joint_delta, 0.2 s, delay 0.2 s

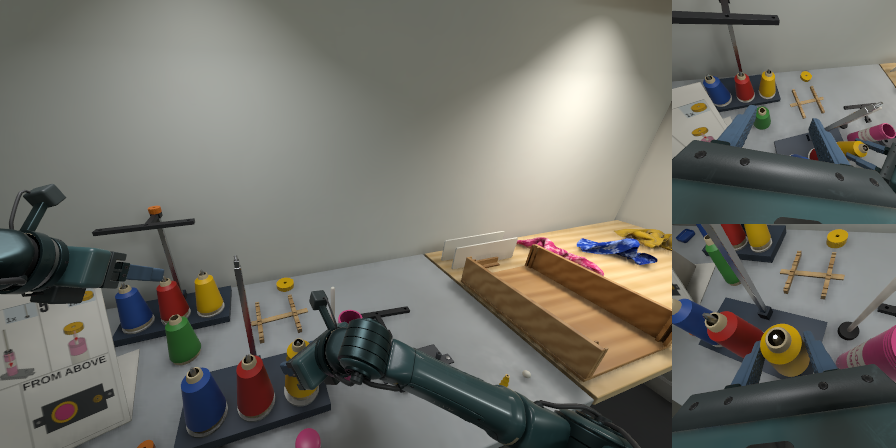R joints 44 23 -60 113 -150 70 30, 476 30 118, 53 48 -70, 67 -75 0, 53. L joints 76 77 -59 124 -112 65 38, 503 294 311, 75 -16 -64, -21 -98 1, 74. Torso joints 397. Base. Head -5 24. Camera 121 -8 559, 91 -8 -41, -9 -100 0

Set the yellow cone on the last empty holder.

R487502493490488481497490 L500500500499500500500500 B500500500
